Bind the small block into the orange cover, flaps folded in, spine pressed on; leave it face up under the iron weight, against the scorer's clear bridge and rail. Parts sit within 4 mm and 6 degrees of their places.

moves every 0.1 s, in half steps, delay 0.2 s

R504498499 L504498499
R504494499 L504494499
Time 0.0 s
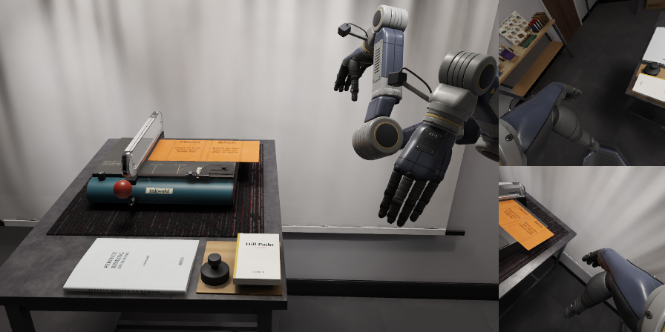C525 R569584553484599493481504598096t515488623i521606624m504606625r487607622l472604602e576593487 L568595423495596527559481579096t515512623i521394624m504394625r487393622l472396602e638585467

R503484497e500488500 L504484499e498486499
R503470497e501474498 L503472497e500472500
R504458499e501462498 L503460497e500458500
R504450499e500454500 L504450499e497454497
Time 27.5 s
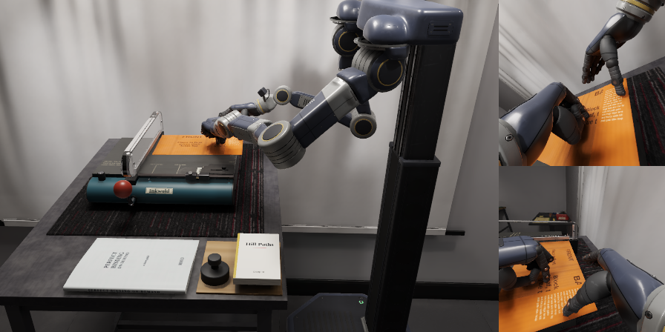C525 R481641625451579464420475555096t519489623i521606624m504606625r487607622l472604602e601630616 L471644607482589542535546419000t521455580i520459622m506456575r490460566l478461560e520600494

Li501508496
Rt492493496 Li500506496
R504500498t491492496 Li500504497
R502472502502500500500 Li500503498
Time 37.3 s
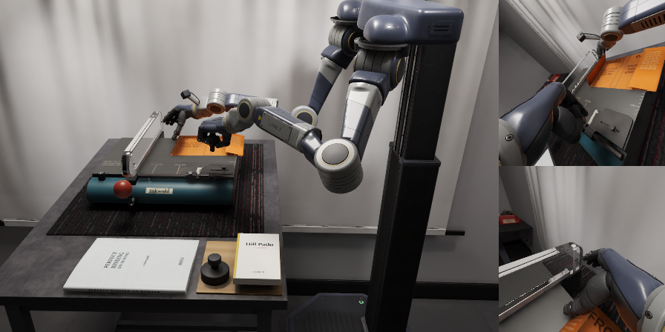C525 R427641630440580492458477588096t518491623i521607623m504606625r487607622l472604602e546622603 L474626546477595520574531440000t521456580i517452625m506456575r490460566l478461560e548597459

Rt489502499 L539504408495478488500
Ri501496502 L539506408495478488500
Rt489501499 L541510408495478488500
Rt488502499i502495501 L541514408495478488500
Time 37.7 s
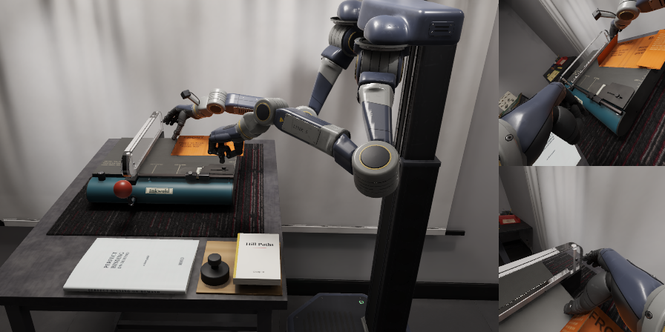C525 R427641630440579492458477588096t518492624i521607623m504606625r487607622l472604602e546622603 L483626525481597513586523453000t521456580i517452625m506456575r490460566l478461560e565595451

Ri502494501 L541514410495478490500e579476488
Rt489502499i502495501 L539514410495478490500e577472492
Ri502493502 L539514410495478488500e572472496
Rt490501499i502494502 L539514412497478488500e568474502
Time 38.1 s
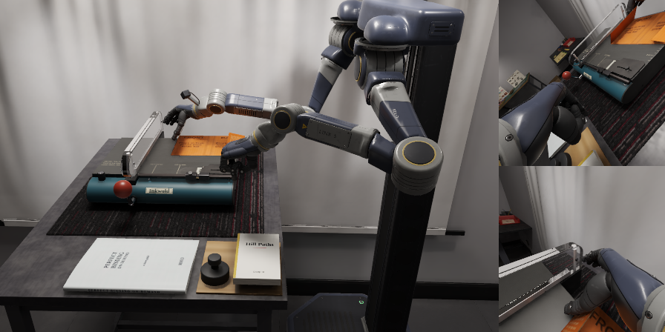C525 R427641630440579493459477588096t517493623i520602624m504606625r487607622l472604602e546622603 L492629504487599507594514468000t521456580i517452625m506456575r490460566l478461560e584592447

Ri502493502 L537514418497480490500e562476505
Rt491501499i502492502 L532512428496482492500e544450494
Rt492501499i502492502 L528510433496484492500e524394473
Ri501491503 L528510433496484492500e508362470
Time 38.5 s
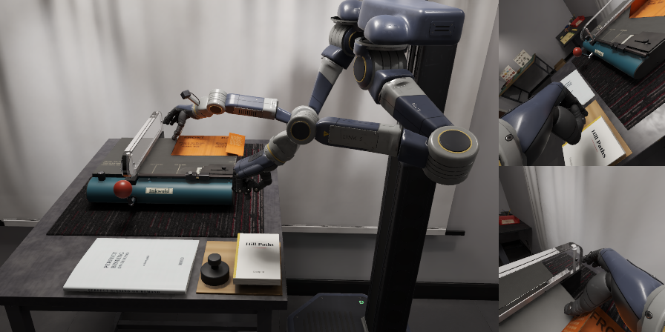C525 R427641630439579493459476588096t517492623i521601625m504606625r487607622l472604602e546622603 L501632485494600503598506484000t521456580i517452625m506456575r490460566l478461560e599586448

Rt492501500 L527510437496484492500e499372482
Ri501493501 L516506463e498430494
Rt492502500i501495501 L505500490e498480500
Ri501497500 Le500498500
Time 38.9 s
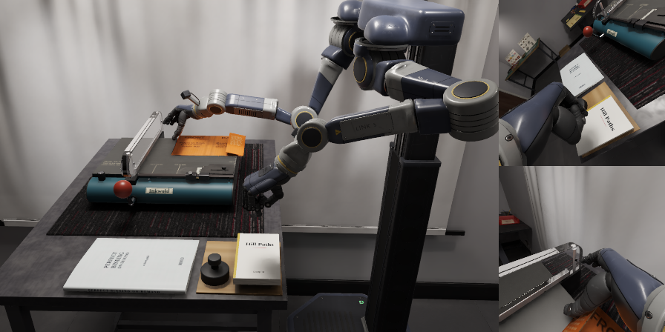C525 R427641630440579493459476588096t518491623i521599626m504606625r487607622l472604602e546622603 L507634470500600500600500495000t521456580i517452625m506456575r490460566l478461560e603561443

Ri501499500 L500500502500498500500
Ri501501499
Ri501502499
Rt492502500i501503499
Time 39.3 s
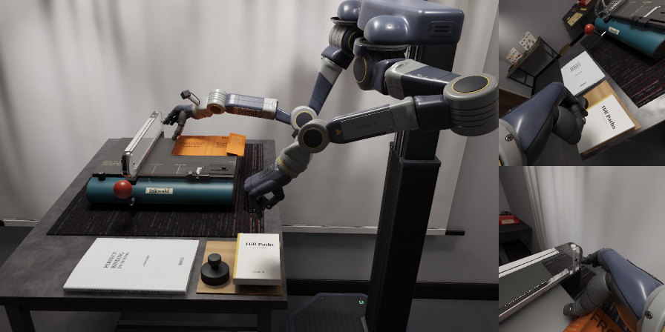C525 R427641630440579493459476588096t518491622i521598626m504606625r487607622l472604602e546622603 L507634470500600501600500496000t521456580i517452625m506456575r490460566l478461560e603559443

Ri501504499
Ri502505498 L500498504
Ri502506498
Ri502506498 L498500504
Ri502507498
Ri501508497
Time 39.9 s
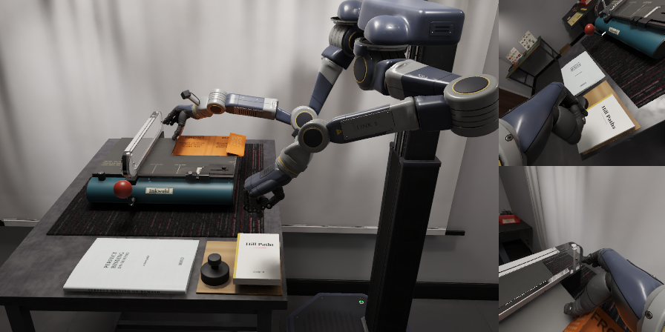C525 R428641630440580493458477588096t518492623i521601626m504606625r487607622l472604602e546622603 L507634470500600500600500496000t521456580i517452625m506456575r490460566l478461560e603559443

hold
Ri501508497
hold
Lt499500506i499491502m500500502
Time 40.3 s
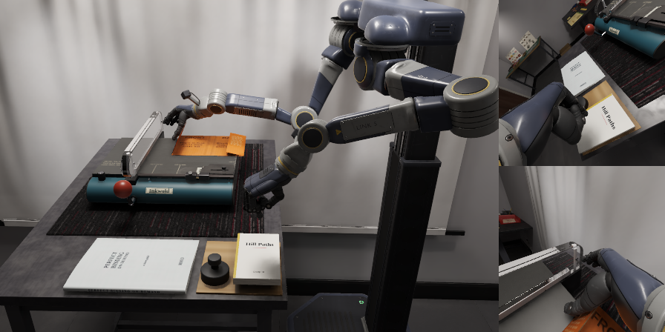C525 R428641630440580492458477588096t518493623i521604625m504606625r487607622l472604602e547622603 L507634470500600500600500496000t521456580i517452625m506456575r490460566l478461560e603559443

Ri502504498 Lt497510528i498465503m499495515r500499510l500501504
Ri502501499 Lt496535542i500439495m497465538r498482537l500499522
Ri501499500 Lt496566528i503429480m497431535r497439547l496469544
Ri501496502 Lt496569501i506454481m499420514r496421529l491428531
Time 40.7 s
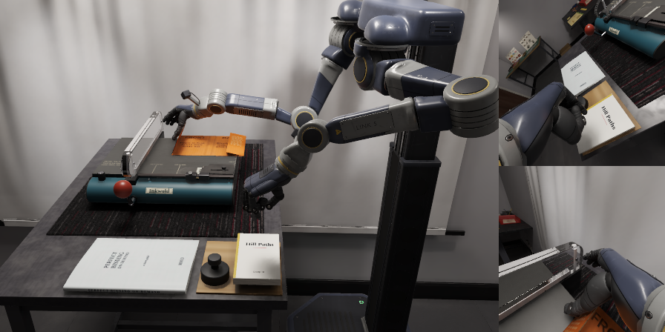C525 R427641630440580493458476588096t518492623i521610622m504606625r487607622l472604602e546622603 L507634470500600500600500496000t520456589i516441627m506456579r490460568l478461560e603559443

Ri500492503 Lt498546488r500428500l492417500
Ri500491503 Lt498521486i503493494l496445481
Ri500491503 Lt500506493r501485492l500479483
Ri500490503 Lt501503496l500494493
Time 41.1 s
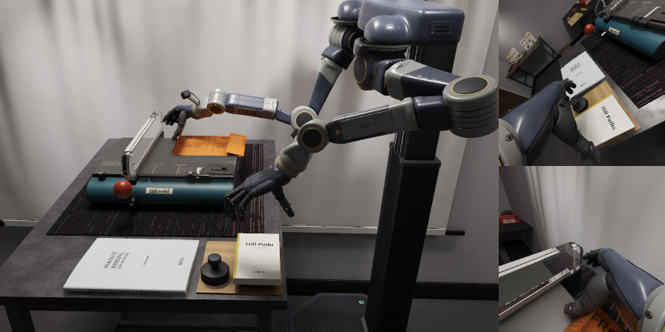C525 R427641630440580493458476588096t518492623i522609623m504606625r487607622l472604602e546622603 L507634470500600500600500496096t515530613i520374610m504375611r486385612l470397601e603559443

Lr500498499
Ri501493502
Ri501494502
hold
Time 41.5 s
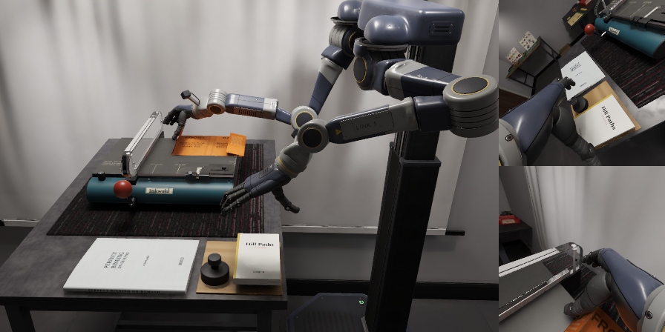C525 R427641630440579493458476588096t518492623i520601625m504606625r487607622l472604602e546622603 L507634470500600500600500496096t515536606i521370607m504370608r487370604l469375584e603559443

Ri501494501
hold
Ri501495501
Ri501494502
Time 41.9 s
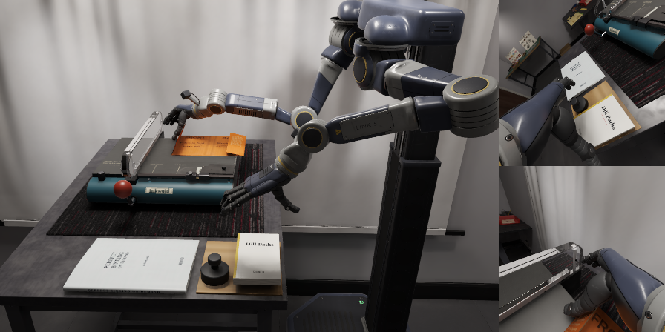C525 R427641630440579493459476588096t518491623i520600626m504606625r487607622l472604602e546622603 L507634470500600500600500496096t515536606i521370607m504370608r487369604l469375583e603559443

Ri501493502
Ri502495501
hold
Ri502497501
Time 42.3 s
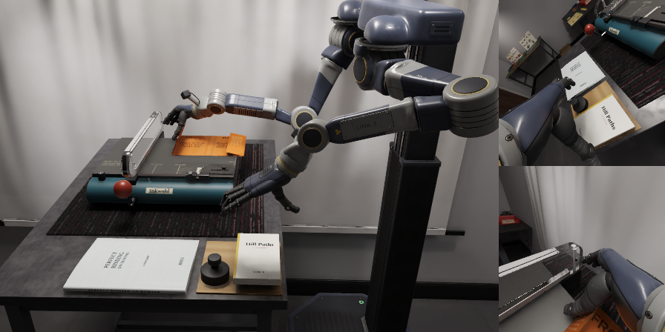C525 R427641630440579493458476588096t518491623i520599626m504606625r487607622l472604602e546622603 L507634470500600500600500496096t515536606i521370607m504370608r487369604l469375583e603559443

Rt492502500i502497501
R502506500
R502486500
R504472502506500500500i501497500
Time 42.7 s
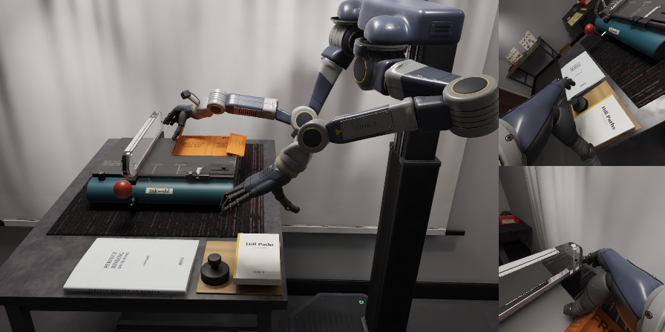C525 R428641630440579493459476588096t518492623i521600626m504606625r487607622l472604602e546622603 L507634470500600500600500496096t515536606i521370607m504370608r487369604l469375583e603559443

R512470501504504502500t497499500i501499500
R512486501502506502500t503496501
R500510502t504495500i500503499
R492520504t504497500i499506499
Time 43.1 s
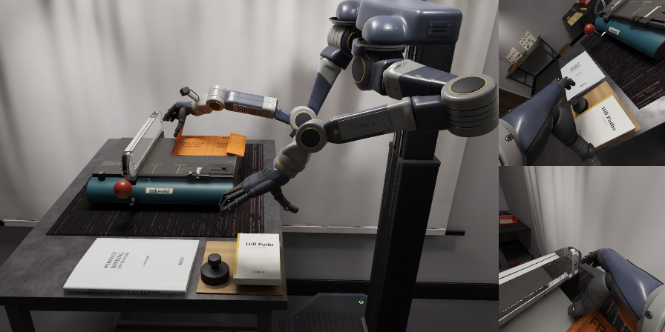C525 R428637630440580495460475588095t510493623i522598626m504606625r487607622l472604602e546622602 L506634470500600500600500496096t515536606i521370607m504370608r487369604l469375583e603559443

R494512506i499507498
hold
hold
hold
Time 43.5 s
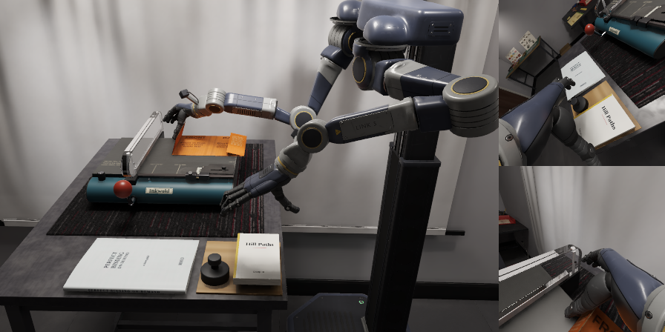C525 R427639631440580497461475589096t515488623i521604625m504606625r487607622l472604602e546622603 L506634470500600500600500496096t515536606i521370607m504370608r487369604l469375583e603559443

hold
hold
hold
hold
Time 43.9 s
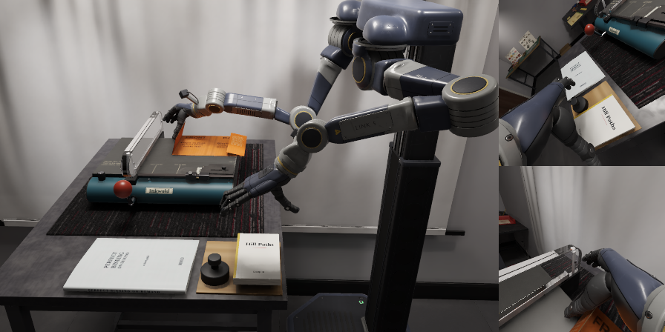C525 R427639631440580497461475589096t515488623i521606624m504606625r487607622l472604602e546622603 L506634470500600500600500496096t515536606i521370607m504370608r487369604l469375583e603559443

R504498502
R504498502
hold
hold
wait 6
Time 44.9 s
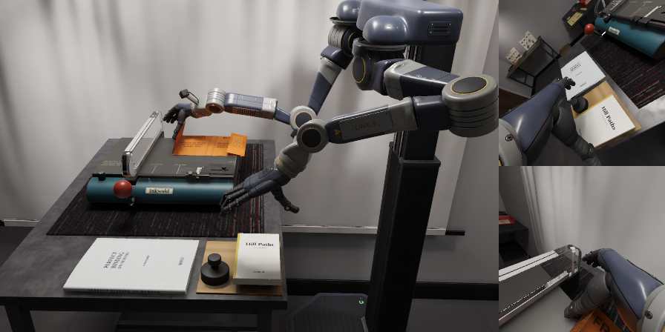C525 R427639631440580497461475589096t515488623i521606624m504606625r487607622l472604602e546622603 L506634470500600500600500496096t515536606i521370607m504370608r487369604l469375583e603559443

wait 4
R494500504500502500500
R484500505
R480498505
R482500505500502500500
R488500503
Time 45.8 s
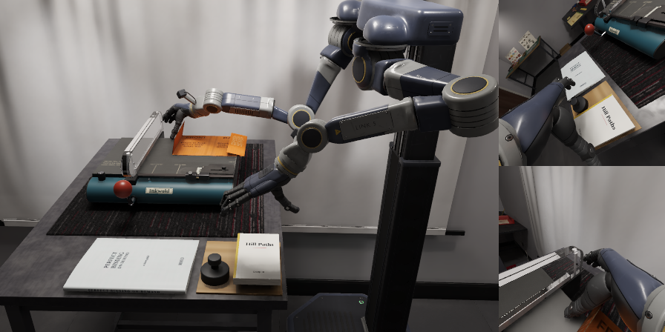C525 R425640631440580497462475589096t515488623i521606624m504606625r487607622l472604602e544621602 L506634470500600500600500496096t515536606i521370607m504370608r487369604l469375583e603559443

R496500502
R502510500i501499501
R502522500
R502520500i502497501
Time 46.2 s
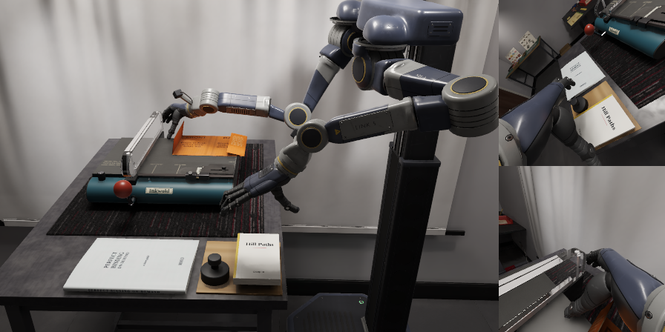C525 R423640632440580498463475589096t515488623i520607624m504606625r487607622l472604602e541619603 L506634470500600500600500496096t515536606i521370607m504370608r487369604l469375583e603559443

hold
Rt496500500i501497501
hold
Rt495501500
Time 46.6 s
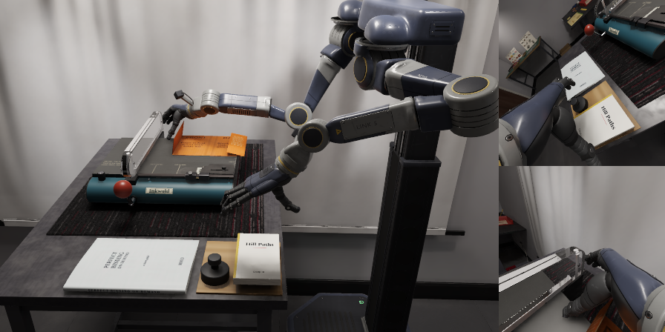C525 R423641632439579497463475590096t518487623i521606624m504606625r487607622l472604602e541619603 L507634471500600500600500496096t515536606i521370607m504370608r487369604l469375583e603559443

Rt494501500
Rt493501500
hold
Rt493501500i502498501
Rt492501500
hold
Rt491501499
R500516498
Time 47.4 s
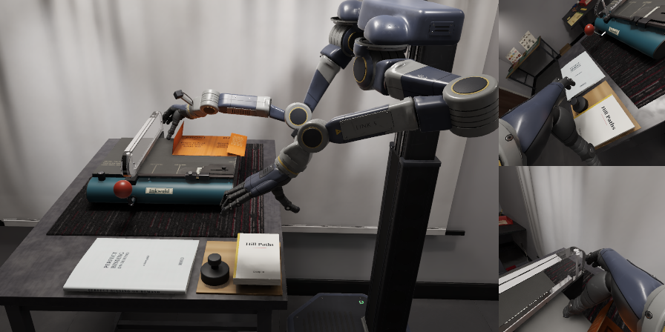C525 R423641632439579497464476590096t517488623i521606624m504606625r487607622l472604602e541619603 L507634470500600500600500496096t515536606i521370607m504370608r487369604l469375583e603559443

Rt491500499
hold
Rt490501499
R500514498
R500504498
R500494498t489501498
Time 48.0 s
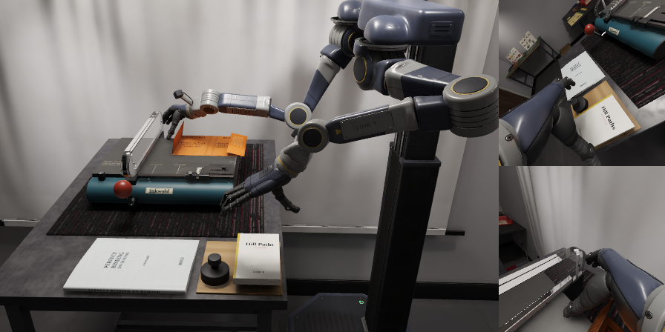C525 R423641632439579496464476590096t517488623i521606624m504606625r487607622l472604602e541619603 L507634470500600500600500496096t515536606i521370607m504370608r487369604l469375583e603559443

R500492498t489501498
R502494498t493501499i503498501
Rt496502500
Rt499502500i504498501
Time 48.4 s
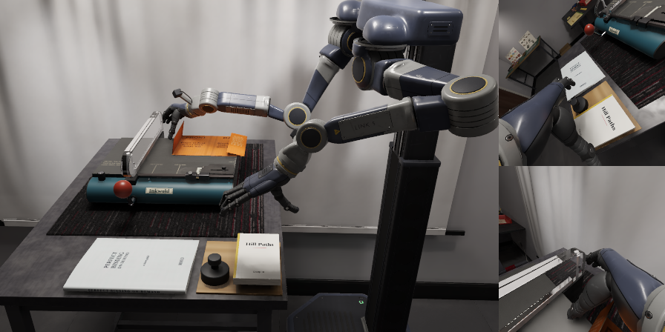C525 R422640632440580497464476590096t509488621i520605624m504606625r487607622l472604602e541619602 L506634471500600500600500496096t515536606i521370607m504370608r487369604l469375583e603559443

R500498498t499503500
R494498500t502502501
R488496499t506502501
R488496497t504501501
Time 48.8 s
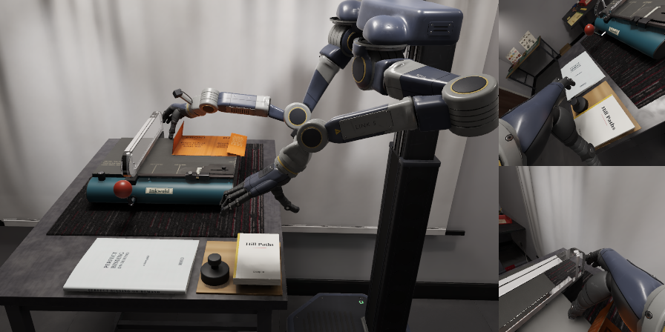C525 R423640632440580497464476590096t508489621i521605624m504606625r487607622l472604602e541619603 L506634471500600500600500496096t515536606i521370607m504370608r487369604l469375583e603559443

R492500496t504498501i502499501
R496510496t504497501
R498522496t502498500
R498520494t500499500
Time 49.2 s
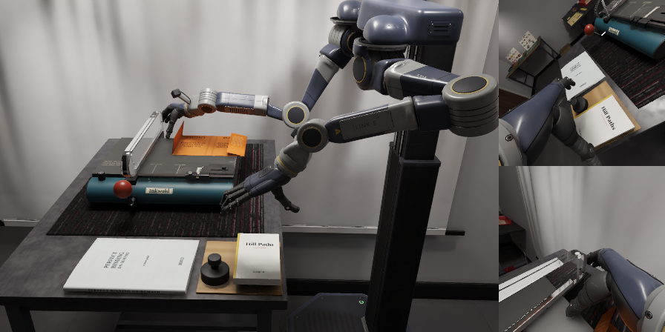C525 R421640633440580498464475590096t514490623i521606624m504606625r487607622l472604602e539618603 L506634471500600500600500496096t515536606i521370607m504370608r487369604l469375583e603559443

hold
Rt496499500
R498516494t495499499
hold
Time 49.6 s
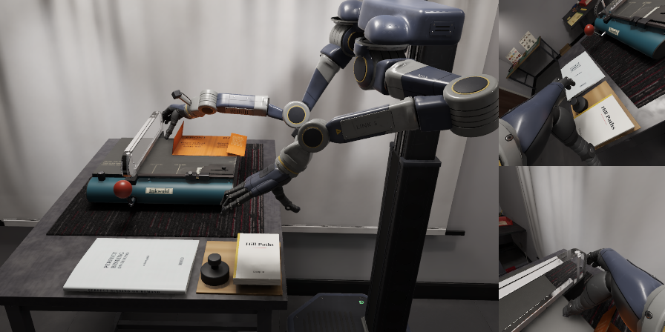C525 R421641633439579497464475590096t518489623i522606624m504606625r487607622l472604602e539618603 L507634471500600500600500496096t515536606i521370607m504370608r487369604l469375583e603559443

Rt494498499i501497501
Ri500497501
Rt493498499
Rt493498499
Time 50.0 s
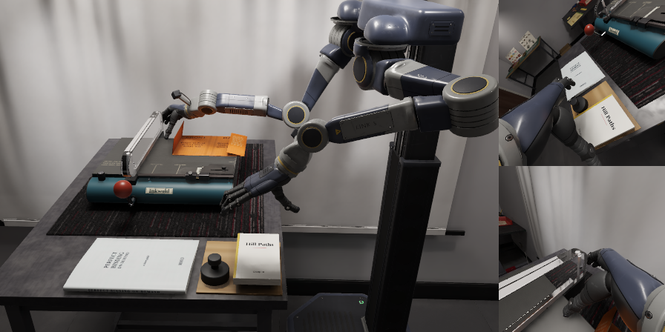C525 R421641633439579497464475590096t518489623i522606624m504606625r487607622l472604602e539618603 L507634471500600500600500496096t515536606i521370607m504370608r487369604l469375583e603559443

Rt492498499
hold
hold
Rt492498498
Rt491498498
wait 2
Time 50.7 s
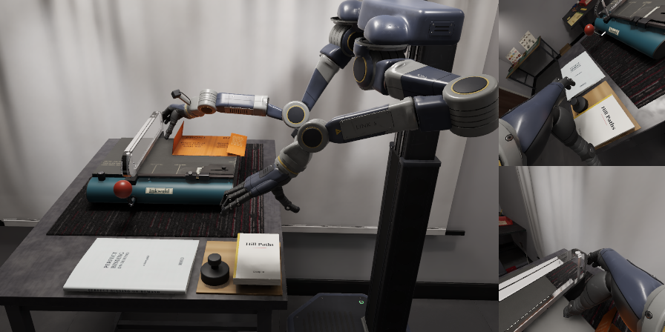C525 R421641633439579497464476590096t517488623i521606624m504606625r487607622l472604602e539618603 L507634471500600500600500496096t515536606i521370607m504370608r487369604l469375583e603559443

R510492499t491498499
R520468501t491497498
R534450498t495499499
R552448495t504501501
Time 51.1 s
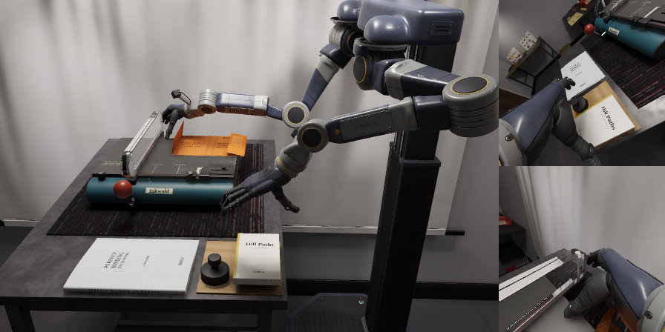C525 R421640633440580497464476590096t513487622i521605624m504606625r487607622l472604602e540618603 L506634471500600500600500496096t515536606i521370607m504370608r487369604l469375583e603559443

R562468495t507502502i500502499
R562488495i499504499
R558510495 L502498504
R548526497
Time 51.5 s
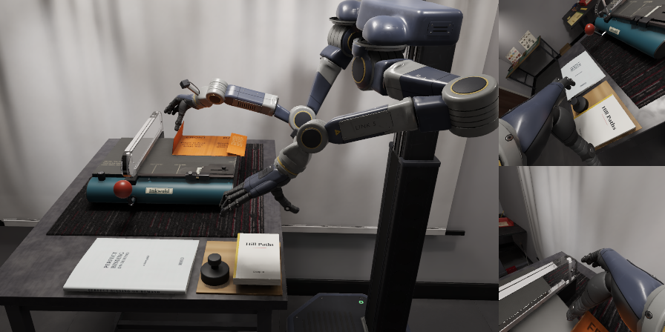C525 R431631631440580498463475589096t512487622i522602626m504606625r487607622l472604602e547622602 L506634470500600500600500496096t515536606i521370607m504370608r487369604l469375583e603559443

R528538500
R506540500
R486526503
R474510505
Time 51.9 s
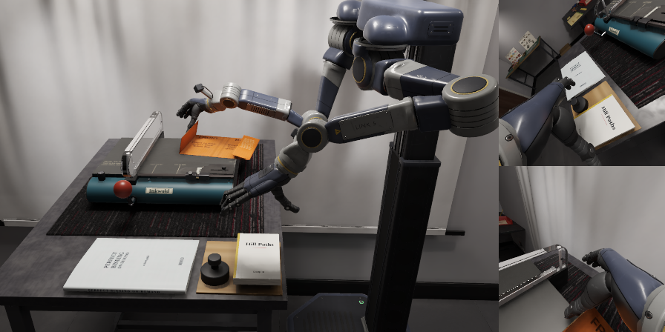C525 R441636630440580498463474589096t515488623i521606624m504606625r487607622l472604602e557627604 L506634470500600500600500496096t515536606i521370607m504370608r487369604l469375583e603559443

R480500503
R494500502
hold
hold
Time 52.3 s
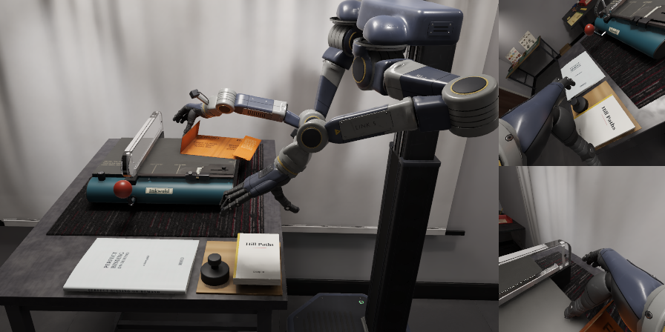C525 R436639631440580498463475589096t515488623i521606624m504606625r487607622l472604602e554626604 L506634470500600500600500496096t515536606i521370607m504370608r487369604l469375583e603559443

hold
hold
hold
hold
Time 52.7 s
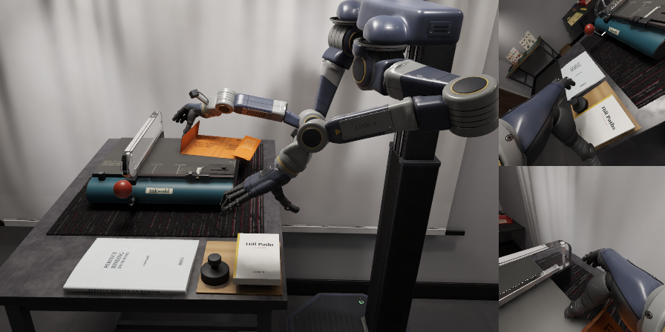C525 R436639631440580498463474589096t515488623i521606624m504606625r487607622l472604602e554626604 L506634470500600500600500496096t515536606i521370607m504370608r487369604l469375583e603559443

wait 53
Lt509493505i500499500m500499500
Lt542467511i502494497m500494501r499498500
Lt563434501i504490493m500487500r498495499l498501501
Lt556406479i504492494m500483496r496489496l494501501
Lt514399461i503493493m500487496r496490495l492501501
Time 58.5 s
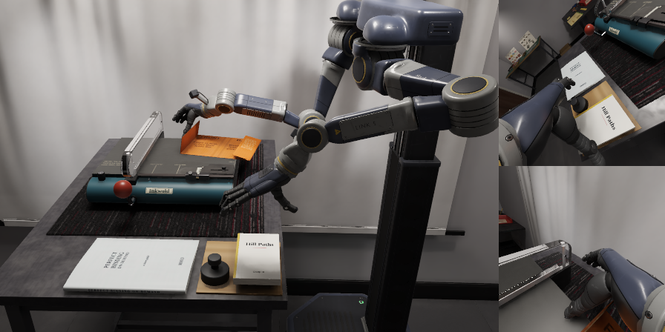C525 R436639631440580498463474589096t515488623i521606624m504606625r487607622l472604602e554626604 L506634470500600500600500496096t529528612i522368606m504367608r487368604l469375583e603559443

Lt482423464i502496496r497495497l494502501
Lt474457478r499497497
Lt485487495i498503504m500503503r500499499
Lt492508508i492532525m500532519r500516513l499504504
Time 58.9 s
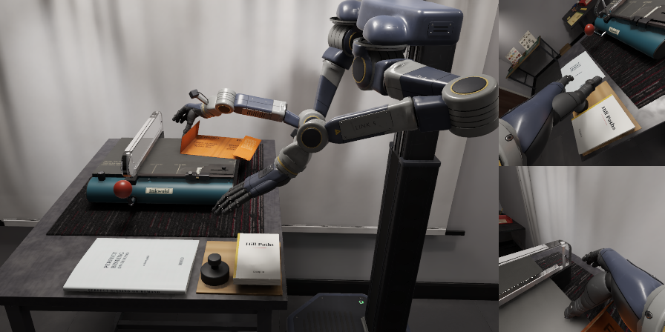C525 R436639631440580498463474589096t515488623i521606624m504606625r487607622l472604602e554626604 L506634470500600500600500496046t578414581i526358597m504349604r483357599l461376585e603559443

Lt488525515i490565531m500583512r503563522l503532518
Lt477538511i493583521m502596478r506596493l512571508
Lt466544498i498564504m503570452r507582458l516576476
Lt472533493i502536496m503527458r503541451l511548460
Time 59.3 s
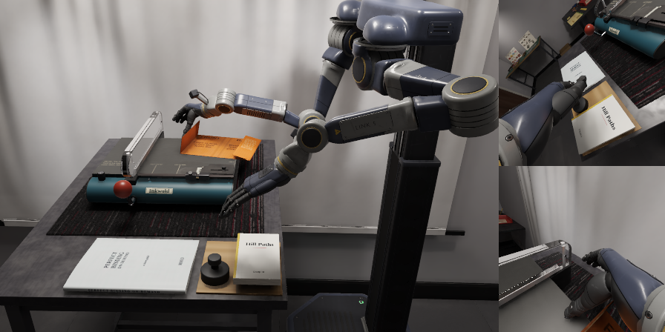C525 R436639631440580498463474589096t515488623i521606624m504606625r487607622l472604602e554626604 L506634470500600500600500496008t557409584i519387621m504387624r483379615l461386593e603559443

Lt485518494i501511497r500507472l506514468
Lt494504497i500502499r501501492l503501487
Lt498501498r501500495l501500495
Li500501500l501500497
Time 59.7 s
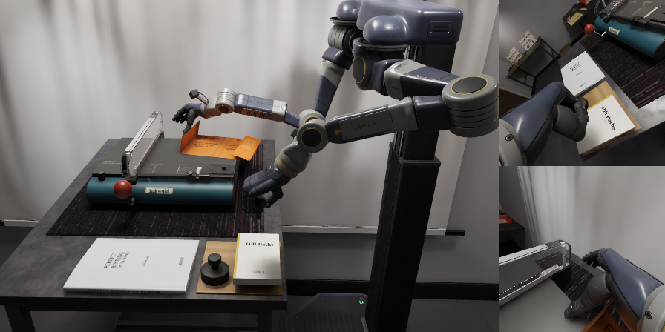C525 R436639631440580498463474589096t515488623i521606624m504606625r487607622l472604602e554626604 L506634470500600500600500496000t525454583i517450625m506456576r490460571l477461565e603559443

Lt499501498i500499500r500500497
Lt499500499
Lt499500499i500499500
hold
Lt499499499
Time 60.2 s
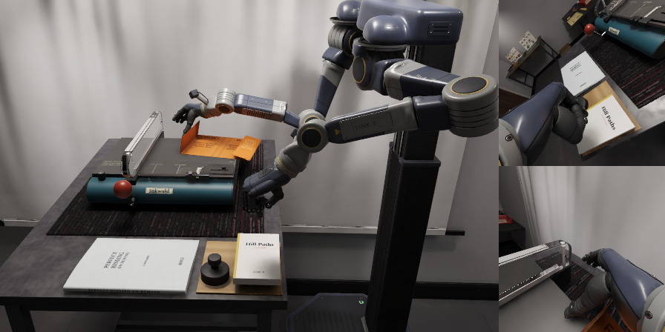C525 R436639631440580498463474589096t515488623i521606624m504606625r487607622l472604602e554626604 L506634470500600500600500496000t523457581i518454624m506457575r490460566l478461560e603559443

Li500498501
Lt499499500
hold
L499496510500502500500e488496497
L490492538502510504500e470484492
L480488569502518508500e459492488
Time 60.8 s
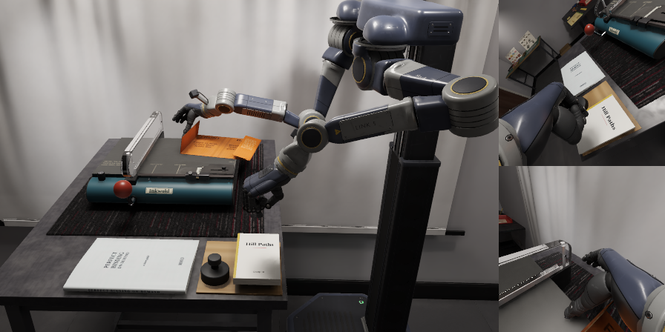C525 R436639631440580498463474589096t515488623i521606624m504606625r487607622l472604602e554626604 L506634470500600500600500496000t521456580i518453624m506457575r490460566l478461560e603559443

L473484591503522510500e453518489
L469482598503524512500e449532489
L469482598503526512500e440538493
L471482599505526512500e438542497
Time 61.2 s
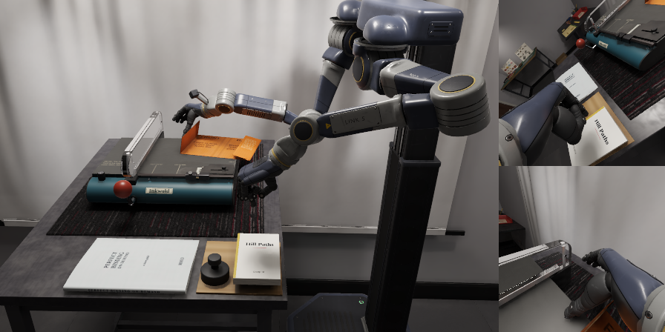C525 R436639631440580498463474589096t515488623i521606624m504606625r487607622l472604602e554626604 L502632483495600502599505485000t521456581i518452624m506457575r490460566l478461560e595559441

L471482599505526512500e430538500
L468482600503526512500
L468484600503526512500
L471488599505526512500
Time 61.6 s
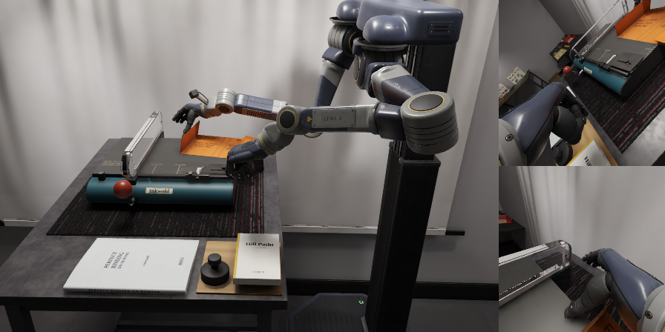C525 R436639631440580498463474589096t515488623i521606624m504606625r487607622l472604602e554626604 L494629505487599507593514466000t521456581i518452624m506457575r490460566l478461560e582567440

L471494599507528510500
L470498601507530510500
L470502601507530510500e410514531
L471506599507530510500e410504537
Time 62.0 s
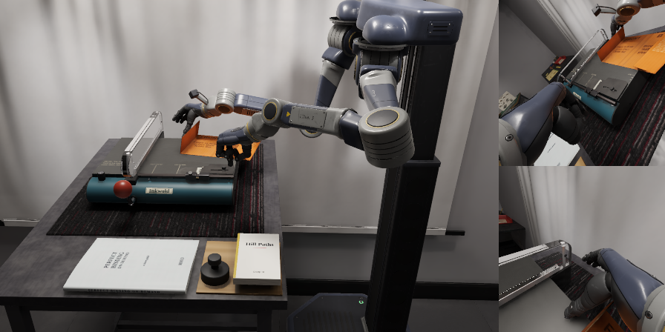C525 R436639631440580498463474589096t515488623i521606624m504606625r487607622l472604602e554626604 L486626527481597514582523448000t521456581i518452624m506457575r490460566l478461560e563575443

L471512599508532508500
L473516599510534509500
L475522597510534509500
L475526597510534507500e381408588
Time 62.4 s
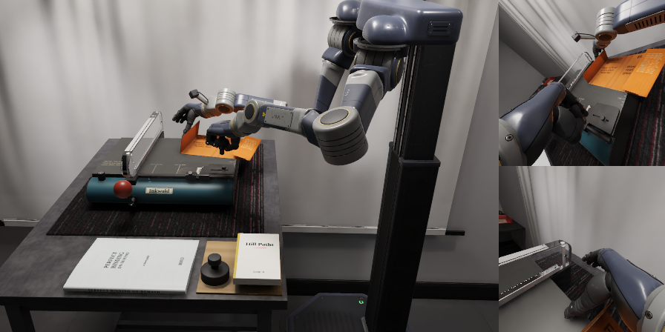C525 R436639631440580498463474589096t515488623i521606624m504606625r487607622l472604602e554626604 L479628549480595524566531432000t521456581i518452625m506457575r490460566l478461560e543576451

L471526595510534507500e368356633
L467522590510532509500e391372658
L469520588510532509500e428446644
L476526581508528506500e456508610
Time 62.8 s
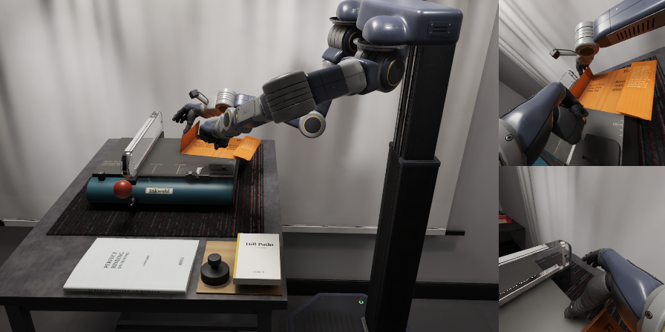C525 R436639630440580498463474589096t515488623i521606624m504606625r487607622l472604602e554626604 L473634571483592535544539419000t521456581i518452625m506457575r490460566l478461560e518557471

L487534551504516504500e477542561
R504494498500502500500 L495538522502506502500e491550520
R514478505500512500500 L500532506e498546506
R525462511500522502500 L502526500e500532502
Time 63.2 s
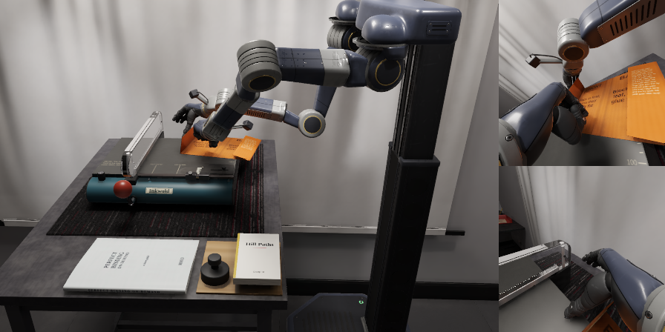C525 R436640631440580498463475589096t515488623i521606624m504606625r487607622l472604602e554626604 L467640588487589543526545414000t521456581i518452625m506457575r490460566l478461560e507554494

R536462510500524500500 L502514498e502520496
R542468506500520500500 Li499499500e500508502
R542482500500510500500
R544498494
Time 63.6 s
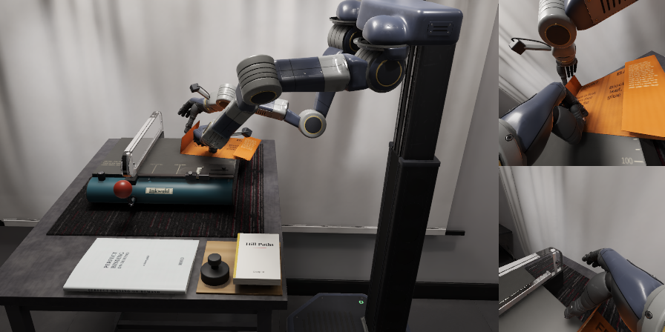C525 R441633633440580506475475593096t515488623i521606624m504606625r487607622l472604602e554625602 L467644589487589544525546415000t521456581i518451625m506457575r490460566l478461560e507560494

R545510490
R543520490 Li499498501
R528532494
R510538499
